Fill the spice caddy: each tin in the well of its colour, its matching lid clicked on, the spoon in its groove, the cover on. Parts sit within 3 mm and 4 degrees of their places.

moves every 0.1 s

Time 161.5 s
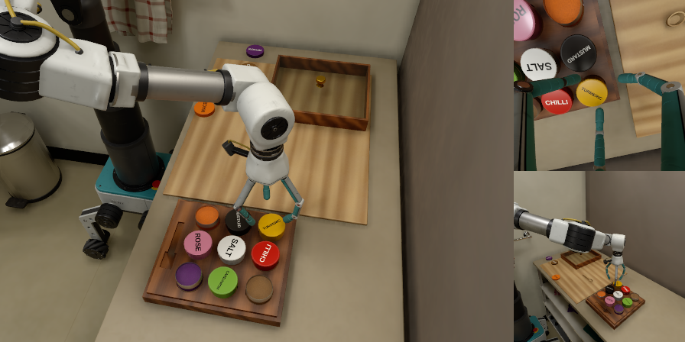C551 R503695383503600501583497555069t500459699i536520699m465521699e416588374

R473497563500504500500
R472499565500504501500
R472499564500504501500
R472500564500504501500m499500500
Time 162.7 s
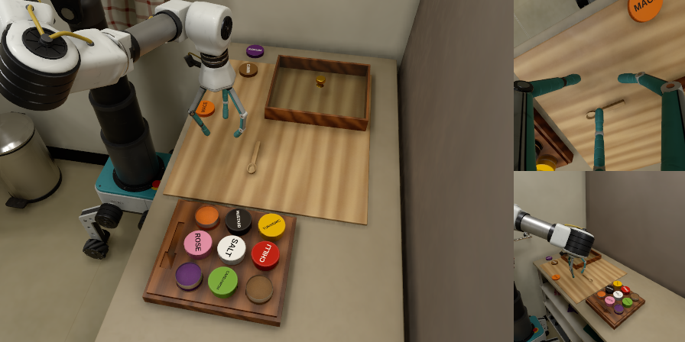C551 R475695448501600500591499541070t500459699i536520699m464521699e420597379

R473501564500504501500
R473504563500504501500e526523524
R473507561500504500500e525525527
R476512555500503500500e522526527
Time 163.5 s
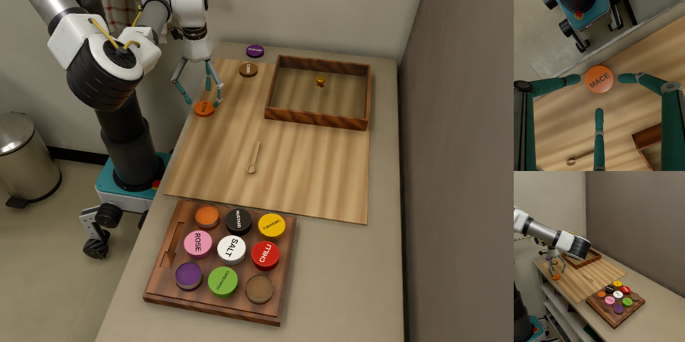C551 R460703482500600500594500534070t500459699i536520699m464521699e435614396

hold
hold
hold
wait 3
R499500500
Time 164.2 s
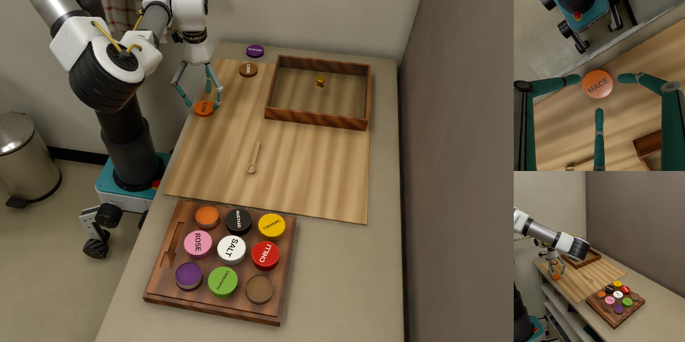C551 R460706483500600500594500533070t500459699i536520699m464521699e435615397

hold
hold
hold
R499506500
R499513500
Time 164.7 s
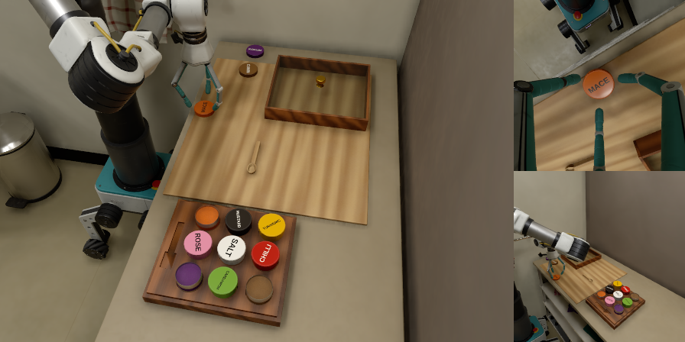C551 R460706482500600500594500533070t500459699i536520699m464521699e434615397

R499518500
R499516501
R499510501
R499505501
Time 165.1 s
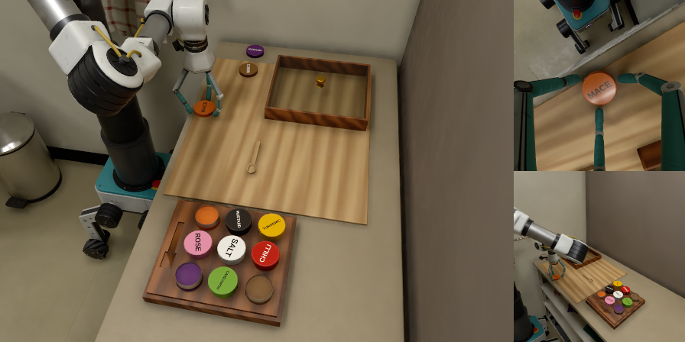C551 R459712482500600500594500533070t500459699i536520699m464521699e433618398

hold
Rt500502500i498499500m502499500
Rt500508500i493496500m507496500
Rt500501500i498499500m501499500
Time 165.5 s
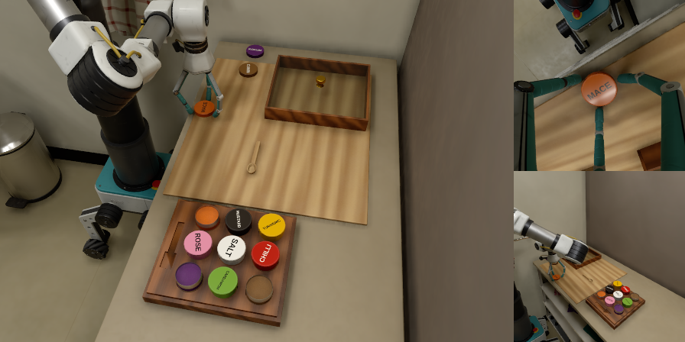C551 R459712482500600500594500533065t500462699i534519699m466519699e433618398

Rt500513498i483490497m516491497
Rt500531491i461478486m538478487
Rt500548482i444468471m556468472
Rt500549480i441465467m558466468
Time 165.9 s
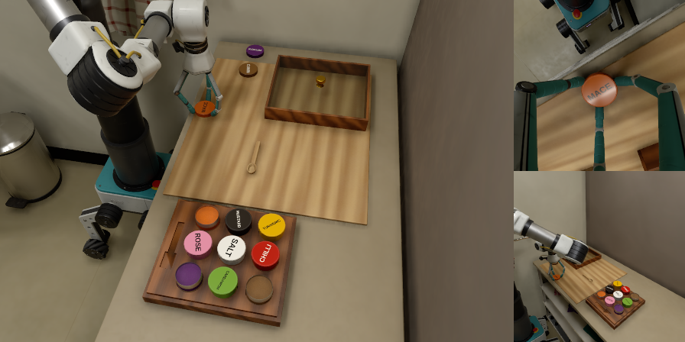C551 R459712482500600500594500533053t500468698i528518699m472517698e433618398

Rt500547481
Rt500545483i442462467
hold
R499498501m558466468
R499489501
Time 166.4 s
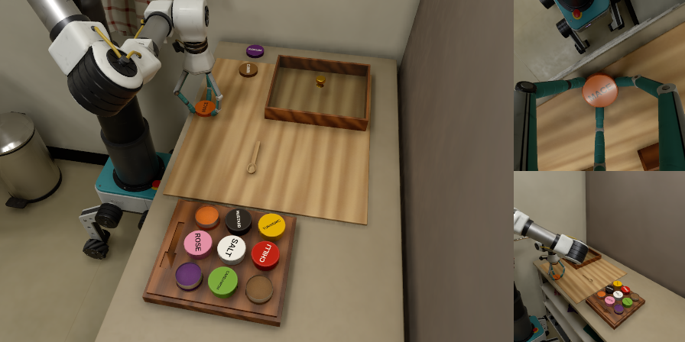C551 R459712482500600500594500533052t500469697i528519699m472517698e433618398

R500477499
R501464491500501500500
R501458480500502500500e492471476
R503459463500503500500
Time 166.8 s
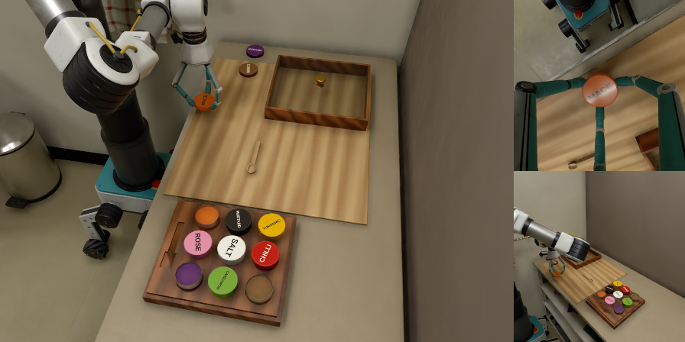C551 R460703479501600500595499532052t500469697i528518699m472517698e433613394

R504465450500504500500
R505475440500505500500
R505483436500506500500
R505491434500506500500
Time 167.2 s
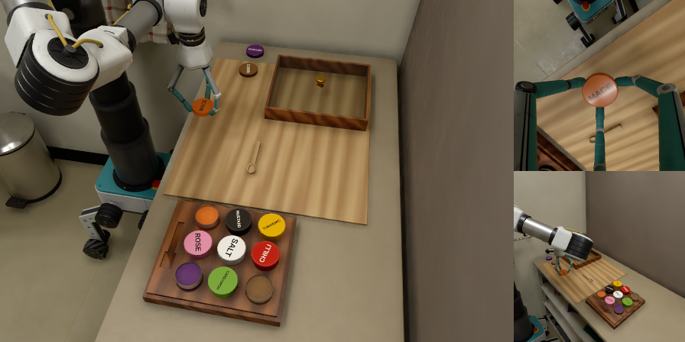C551 R462693460501600500596499527052t500469697i528518699m472517698e420601381

R506495433499506499500e453470471
R506498432499506499500
R507498432499506499500i442461466m558466468
R506499432500506499500
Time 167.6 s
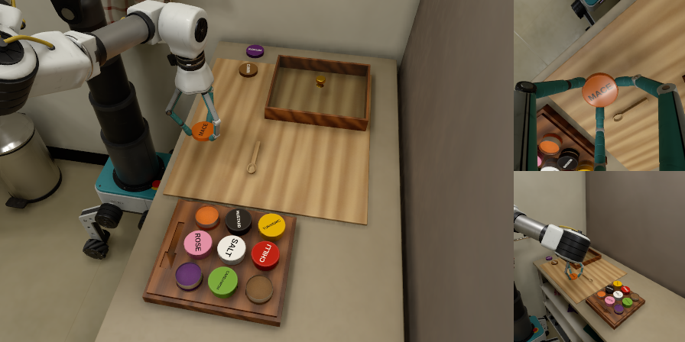C551 R464692436502600500598499520052t500469697i528518699m472518698e405592372

R506498433500506499500
R506499433499506499500
R506499433499506499500
R506499433499505499500
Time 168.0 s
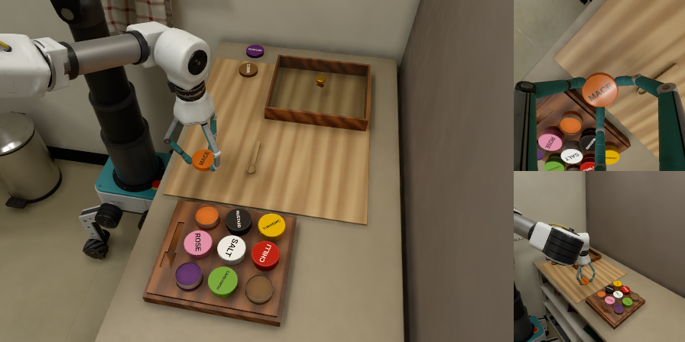C551 R467692413503600500599497513052t500469697i529518699m473518698e393586368

R506500434499505500500
R505501440499504500500
R505503448500503500500
R504507460500503499500
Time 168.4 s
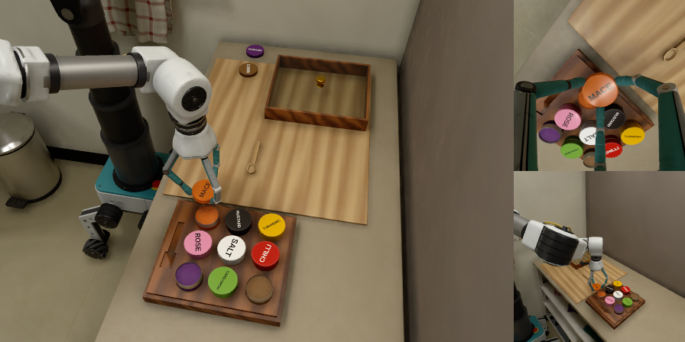C551 R469693391502600500600498508052t500469697i529518699m473518698e387583367

R502509471
R501507484
R500503494
hold
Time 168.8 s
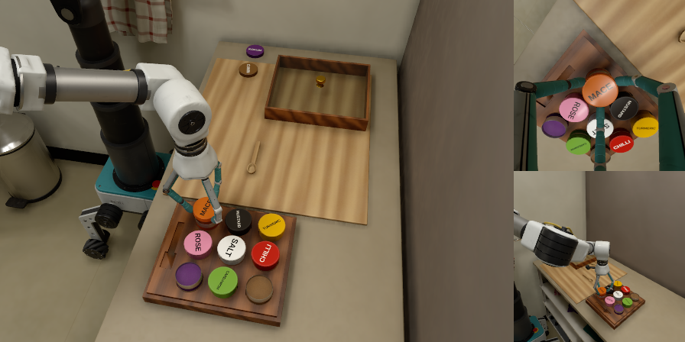C551 R470696383503600500600497506052t500469697i529518699m473518698e386583367

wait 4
Rt500544484i441463466
R499498502
hold
hold
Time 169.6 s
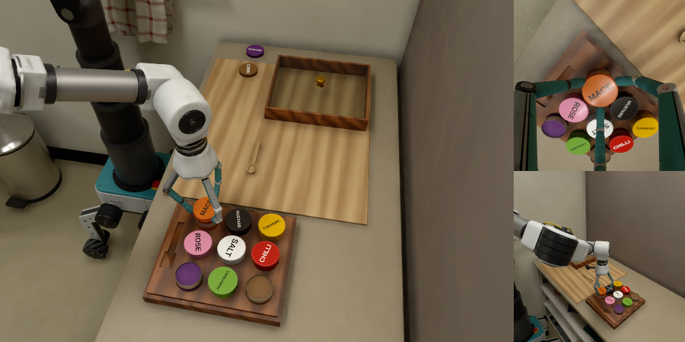C551 R470696383503600500600497506052t500469697i529518699m473518698e386583367

hold
R499502501e502498500
R498506501
R498511501
R498514501
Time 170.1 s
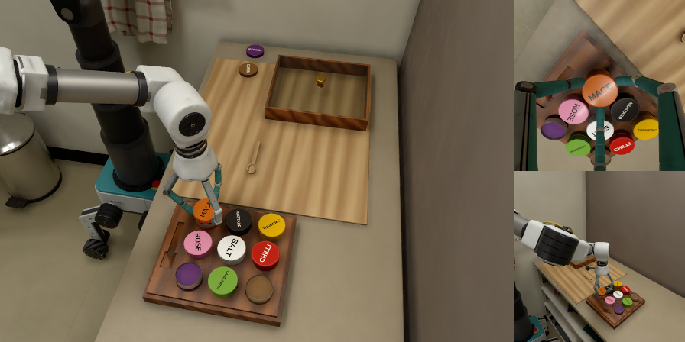C551 R470698383503600500600497506052t500469697i529518699m473518698e387583367

R498516501
R499516501
R499515501
R499515501
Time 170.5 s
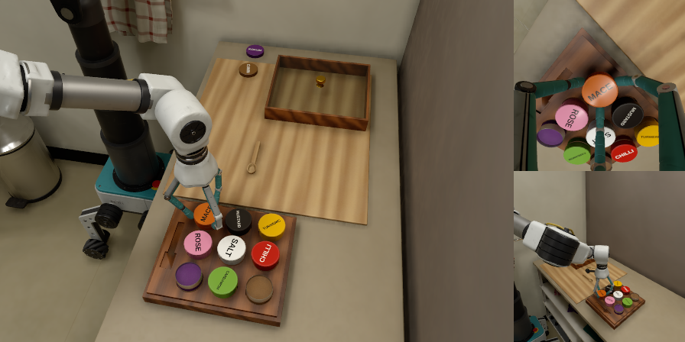C551 R470702383504600500600496506052t500468697i529517698m473517698e389585367

R499515501t500547482i442465469m556466470
R499512501
R498506501
R498499501t500537489i454473480m544474481
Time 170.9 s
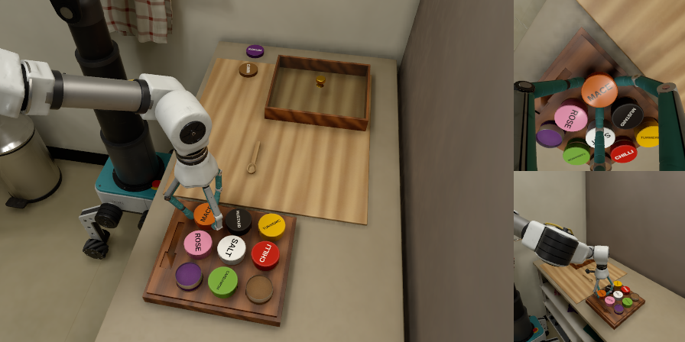C551 R470702383504600499600496506052t500467697i528517698m473516698e389585367

R498497501t500512497i483490496m516490496
Rt500499500i500499500m500499500
R498498501t500498500i501500500m499500500
Rt500498500i501500500m499500500
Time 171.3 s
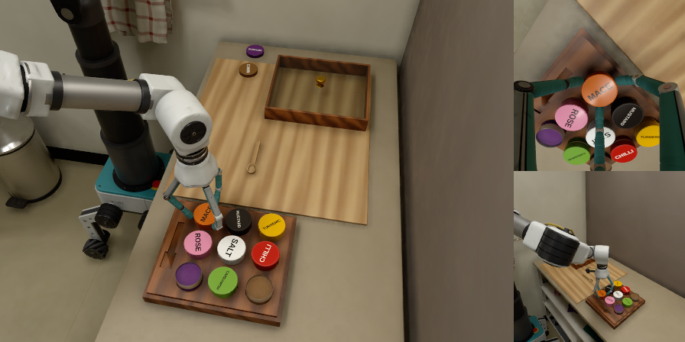C551 R470702383503600500600497506057t500465697i531518699m471518698e388585367

Rt500498500i501500500m499501500
R499498502t500498500i501501500m499501500
hold
R499496503t500499500i502501500m498501500
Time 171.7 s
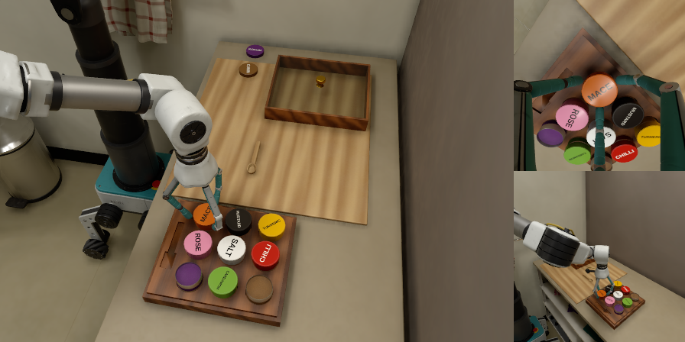C551 R470702383503600500600497506060t500463697i532519699m469519698e388584367

R500486506t500498501i504502500m496502500
R501476512500501500500t500497502i504502501m496502501
R504477530t500497502m496501501
R507486550500502500500
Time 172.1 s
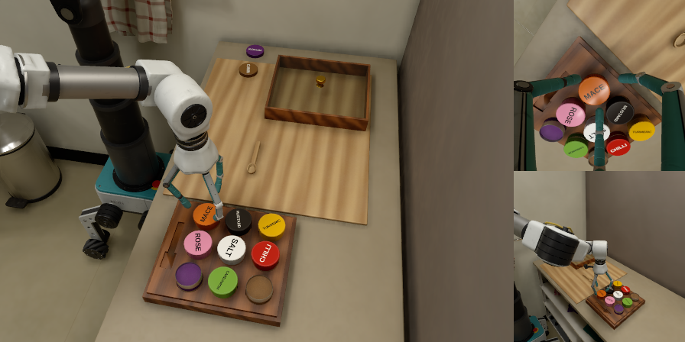C551 R471695389503600500600497505069t500459699i536521699m465520699e387583367

R509495565500502501500t500499501e525509504
R510498570500503501500e532511506
R510498571500503501500
R510498572500504500500
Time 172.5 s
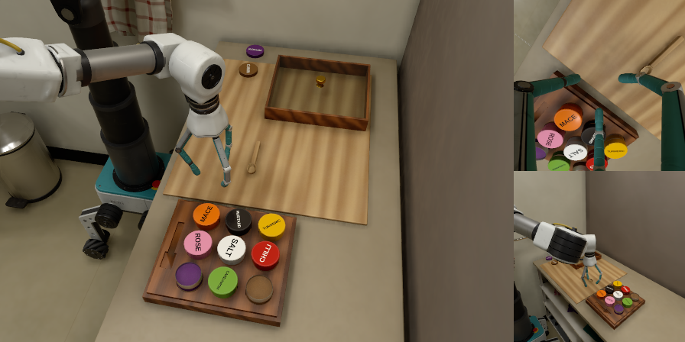C551 R474695409502600499600498502070t500459700i536521700m464520699e398587369

R509499572500504500500
R509499571500504500500
R510499571500504500500e542519519
R510499571501504500500e545517523
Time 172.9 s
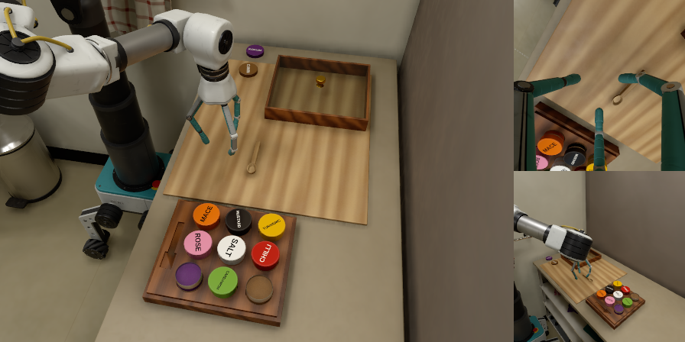C551 R477695433502600499600498497070t500459700i536521700m464520699e412594375

R510499572501504500500
R509499571500504501500
R509499571500504501500
R509499571500504500500
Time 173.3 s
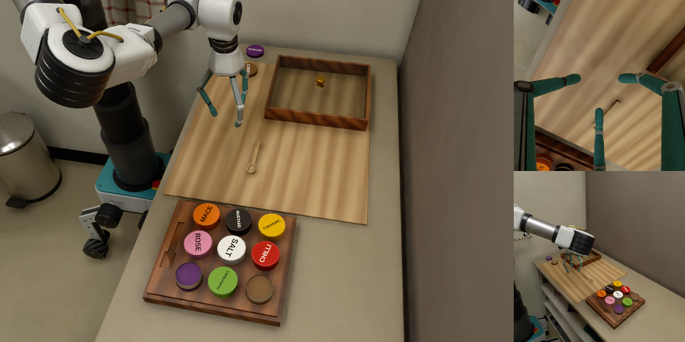C551 R481695461501600499600499492070t500459700i536521700m464520699e429601386

R509500571501504500500e542518541
R509500571500504500500
R510499571500504500500
R510499571500504500500
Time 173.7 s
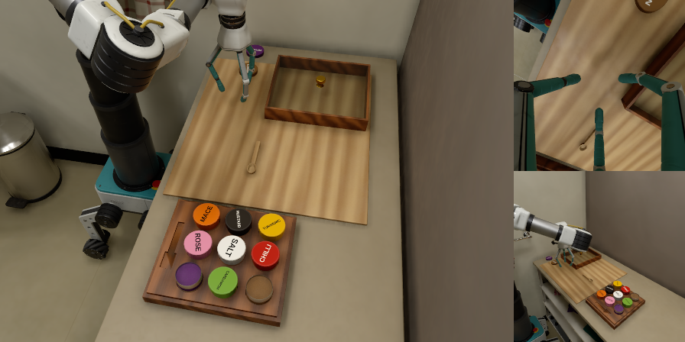C551 R484695485501600499599499487070t500459700i536521700m464520699e444608402

R510499571501504500500e534514553
R509500571501503500500e531512555
R509503570500503500500e528511557
R509506567500503500500e523512558
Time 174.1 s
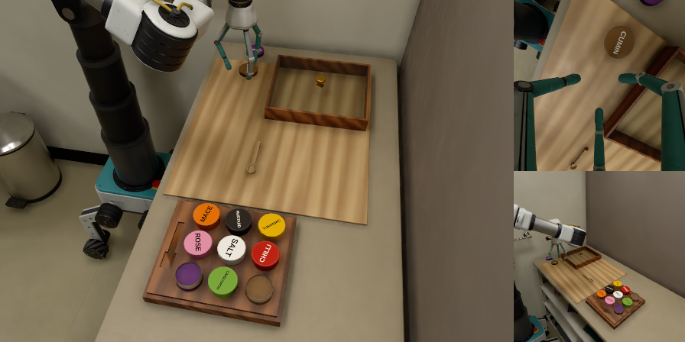C551 R487696506500600499599500484070t500459700i536521700m464520699e456613422

R508511561e516513554
R507516552501502500500e510512547
R504521537501502499500
R502523522
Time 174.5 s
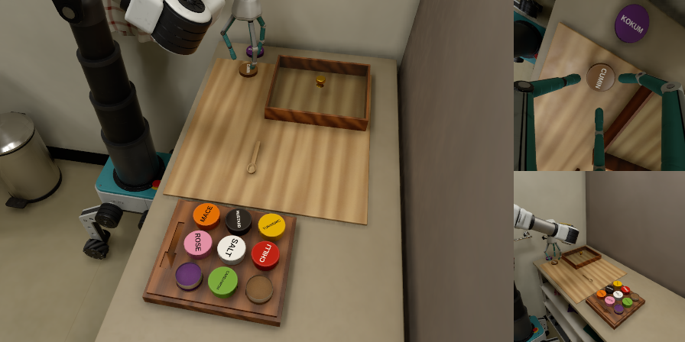C551 R490702526500600499598500480070t500459700i536521700m464520699e460617439

R500518509500501499500
hold
R500502501
hold
hold
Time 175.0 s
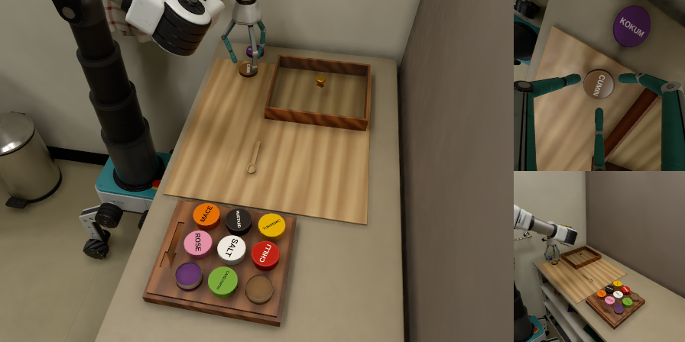C551 R490706527500600500598500480070t500459700i536521700m464520699e459619442

hold
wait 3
R499507500
R499514500
R499518500
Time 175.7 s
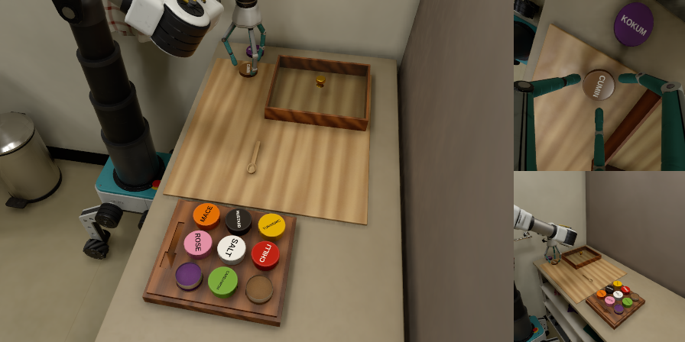C551 R490708527500600500598500480070t500459700i536521700m464520699e459620442

R499517501
R499511501
hold
hold
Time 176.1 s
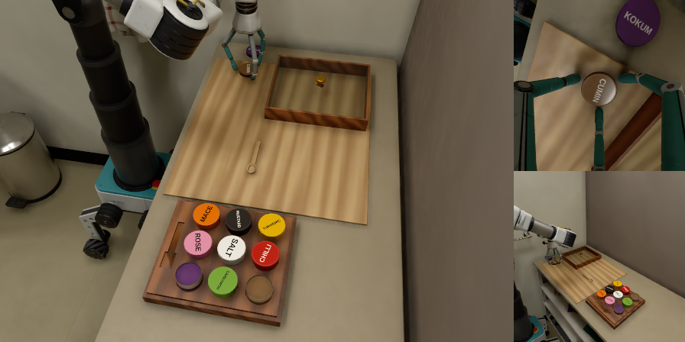C551 R490712527500600500598500480070t500459700i536521700m464520699e458622443

Rt500503500i498498500m502499500
Rt500509500i493495500m507496500
R500500501t500501500i498499500m502499500
Rt500513497i482490496m517490496
Rt500532490i460477485m540477485
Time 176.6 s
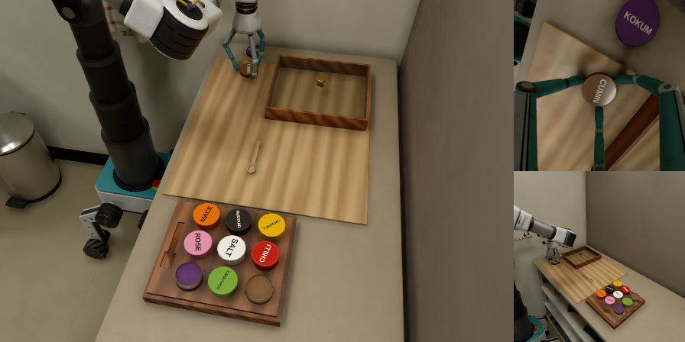C551 R490712527500600500598499480060t500464700i532518699m468518699e458622443

Rt500549481i442467470m558467470
Rt500549481i440466468m560466468
Rt500547482
Rt500545482i440465467
